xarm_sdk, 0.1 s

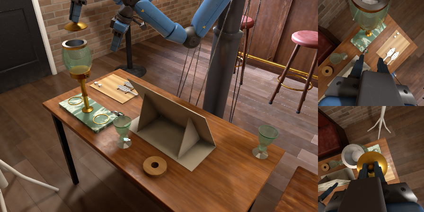R 707 -125 1213, 36 7 -93, 19 -98 0, 21. L 575 35 1119, 30 -21 -93, -58 -82 0, 42. Base. Camera 888 1044 1551, -38 -71 -59, -89 46 2
right.set_servo_cartesian([707.5, -124.7, 1213.4, -179.8, -21.7, 11.0])
right.set_gripper_position(189)
left.set_servo_cartesian([574.7, 35.1, 1118.6, -179.9, -21.4, -35.3])
left.set_gripper_position(377)
base.move(0.0, 0.0, 0.0)

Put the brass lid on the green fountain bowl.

right.set_servo_cartesian([729.3, -77.5, 1221.9, -180.1, -22.1, 16.1])
right.set_gripper_position(99)
left.set_servo_cartesian([574.3, 35.1, 1118.8, -179.9, -21.5, -35.3])
base.move(0.0, -0.1, 0.0)
